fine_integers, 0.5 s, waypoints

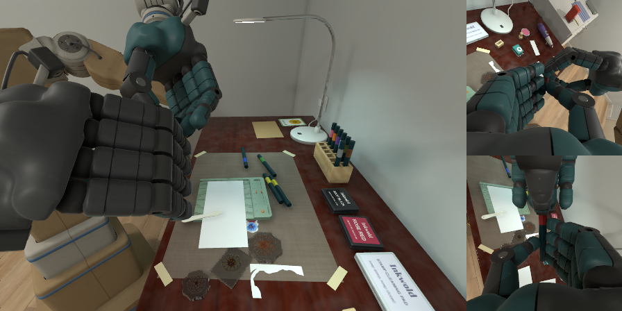R 689 193 317, 10 80 -59, 75 33 58, 10, tips 0 -22 179, 43 14 183, 14 14 183, -14 14 183, -43 14 183. L 626 246 360, 66 -36 -66, 0 -88 47, 2, tips 0 17 179, 43 -11 183, 14 -11 183, -14 -11 183, -43 -11 183. Camera 909 108 485, -63 58 -52, 69 73 -2
68867,19277,31651,-11264,-23100,-12373,988,0,-2160,17946,4273,1407,18306,1424,1408,18306,-1424,1408,18306,-4273,1406,18305,62598,24601,36046,25003,2339,9371,162,0,1667,17924,4273,-1075,18306,1424,-1084,18310,-1425,-1071,18304,-4273,-1070,18304

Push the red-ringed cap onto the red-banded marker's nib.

68694,19529,31844,-11202,-23077,-12395,0,0,-426,17319,4273,511,17971,1424,511,17971,-1424,511,17971,-4273,328,17820,63343,23911,35414,24908,2350,9378,0,0,55,17315,4273,-283,17995,1424,-40,17853,-1424,232,17697,-4273,-281,17994
